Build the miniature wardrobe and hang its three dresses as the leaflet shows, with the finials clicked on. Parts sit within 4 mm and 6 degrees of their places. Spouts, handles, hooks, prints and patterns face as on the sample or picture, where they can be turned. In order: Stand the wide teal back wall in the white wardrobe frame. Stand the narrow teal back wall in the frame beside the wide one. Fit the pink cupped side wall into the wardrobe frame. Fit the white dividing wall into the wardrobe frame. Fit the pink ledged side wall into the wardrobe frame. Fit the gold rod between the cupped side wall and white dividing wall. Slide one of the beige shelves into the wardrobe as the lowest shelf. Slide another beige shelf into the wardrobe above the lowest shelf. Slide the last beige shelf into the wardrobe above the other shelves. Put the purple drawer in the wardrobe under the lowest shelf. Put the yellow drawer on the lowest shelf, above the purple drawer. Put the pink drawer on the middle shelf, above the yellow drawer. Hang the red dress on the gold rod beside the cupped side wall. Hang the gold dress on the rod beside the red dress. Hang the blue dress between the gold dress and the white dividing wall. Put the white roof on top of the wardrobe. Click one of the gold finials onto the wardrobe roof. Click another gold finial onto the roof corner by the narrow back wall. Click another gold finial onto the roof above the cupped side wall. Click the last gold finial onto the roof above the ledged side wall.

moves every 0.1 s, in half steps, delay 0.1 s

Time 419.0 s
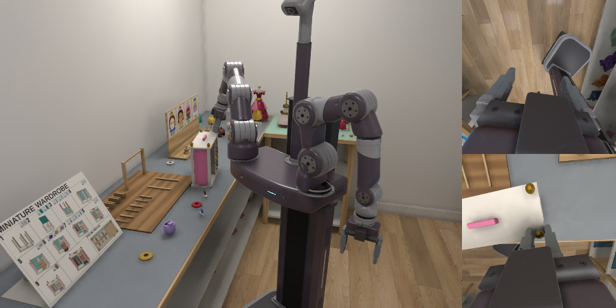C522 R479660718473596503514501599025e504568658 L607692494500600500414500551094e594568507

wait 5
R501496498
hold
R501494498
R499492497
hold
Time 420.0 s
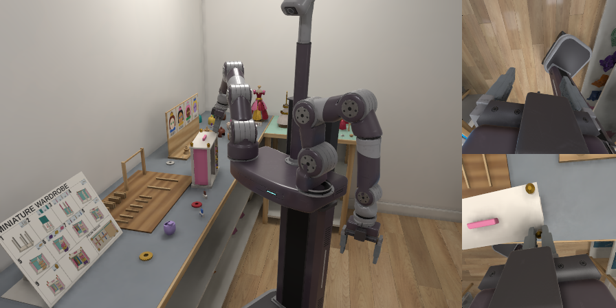C522 R479660718473596503514501599014e504568658 L607692494500600500414500551094e594568507

hold
hold
R502496496
R502498496502500501514
hold
hold
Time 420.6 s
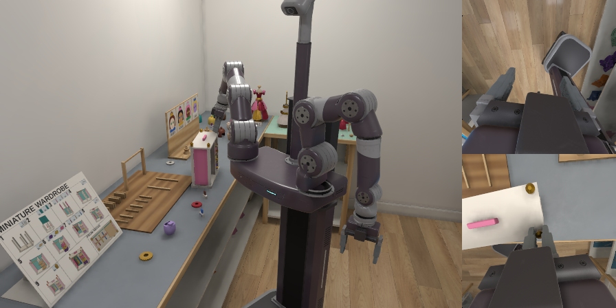C522 R479660719473596504514500599028e504567657 L607692494500600500414500551094e594568507

hold
hold
hold
hold
R499488497
R499472497500500500540
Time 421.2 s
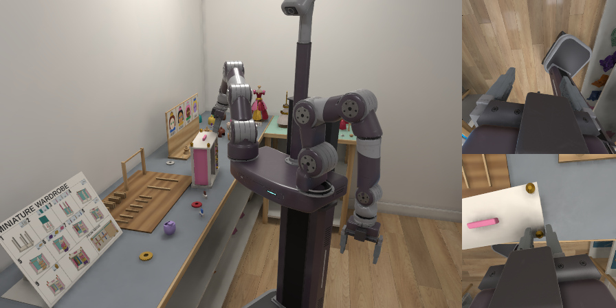C522 R479660718473596503514500599028e504567657 L607692494500600500414500551094e594568507

R499454497500500500540
R499442497500500500540
R500442496500500500526
R500460496
R500482496
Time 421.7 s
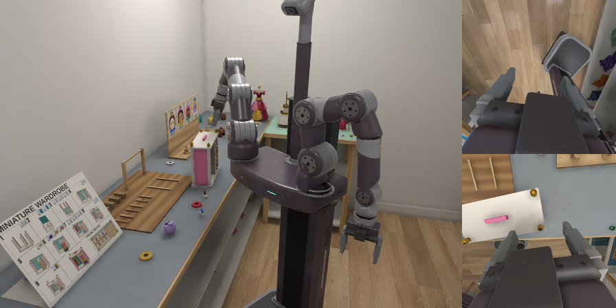C522 R479647718473596504515500599094e505563654 L607693494500600500414500551094e594568507

hold
hold
hold
hold
R499490497e500494500 L499492497e500492500
R499476497e500478500 L499478497e500478500
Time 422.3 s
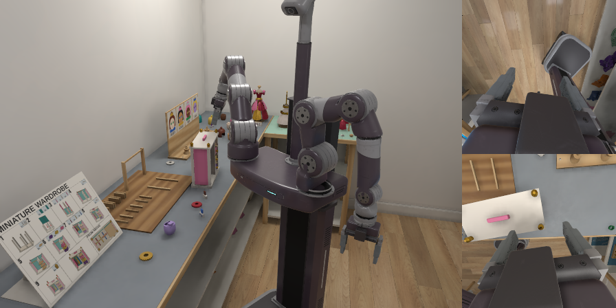C522 R479646718473596503515501599094e505561653 L607692494500600500414500551094e594568507

R499460497e500462500 L499462497e499464502
R499450497e500452500 L499452497e498452504
R499446497e500448500 L499448497e498448504
R499448497e501452498 L500448500e498450504
R499456497e500458500 L501456498e503456499
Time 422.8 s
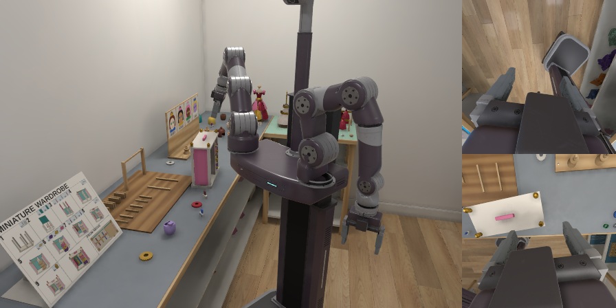C522 R479635718473596504515500599094e505550653 L607682494500600500414500551094e593558508

R499468497e500468504 L499472497e509468491
Re500486504 Le508486493
L499498497
R499498497
Re502500501 Le499498502
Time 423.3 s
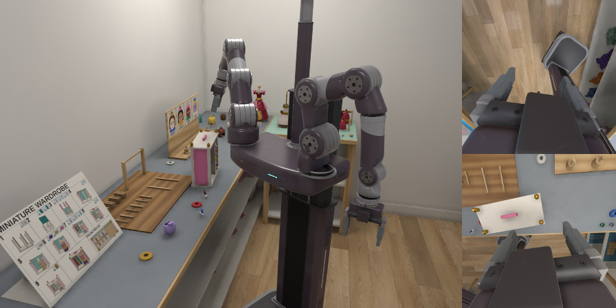C522 R479629718473596503515501599094e505543653 L607675494500600500414500551094e594551507

hold
hold
hold
hold
hold
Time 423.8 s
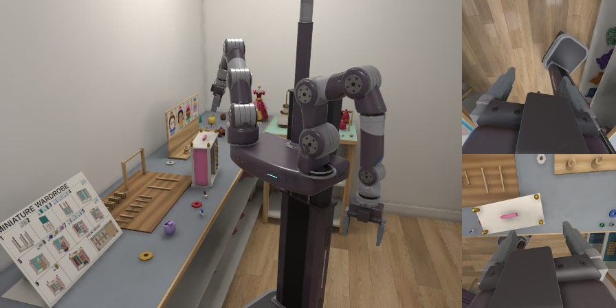C522 R479629718473596503515501599094e505543653 L607675494500600500414500551094e594551507

hold
hold
hold
hold
hold
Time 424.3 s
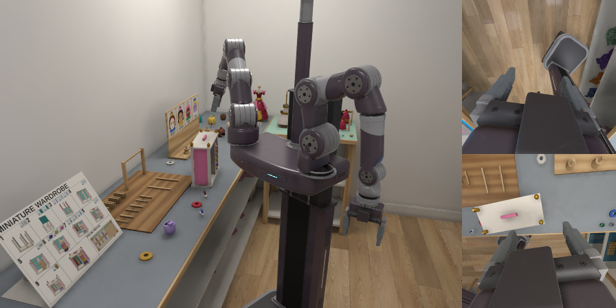C522 R479629718473596503515501599094e505543653 L607675494500600500414500551094e594551507

done
